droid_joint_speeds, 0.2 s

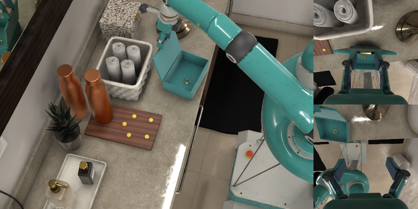R joints -6 19 83 -20 80 10, 489 -253 310, 0 0 -100, 0 -100 0, 96. L joints -30 67 38 -21 77 23, 620 -78 194, 15 -3 -99, -19 -98 0, 44. Torso joints 520. Camera 318 897 1385, 18 -50 -85, -96 -27 -4

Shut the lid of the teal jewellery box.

[0.00, 0.00, 0.00, 0.00, 0.00, 0.00, 0.00, 0.00, 0.01, -0.02, 0.00, 0.01, -0.01, 0.54, 0.000]
